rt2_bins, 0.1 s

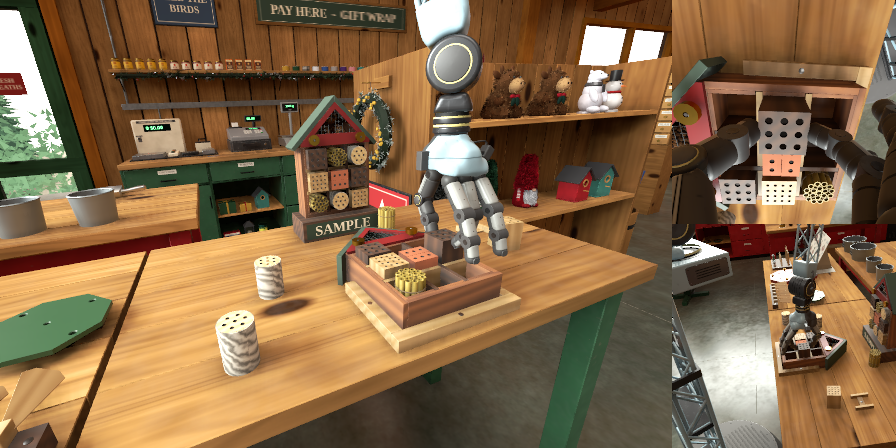R 420 -166 112, -2 2 -100, -85 53 3, 44, tips 0 -35 175, 30 95 176, 0 32 177, -30 95 176. Base. Camera 272 388 325, 55 -77 -33, -82 -57 -5

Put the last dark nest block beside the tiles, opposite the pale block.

0 129 128 123 128 128 128 206 128 128 128 128 128 128 128 128 128 128 128 128 128 128 128
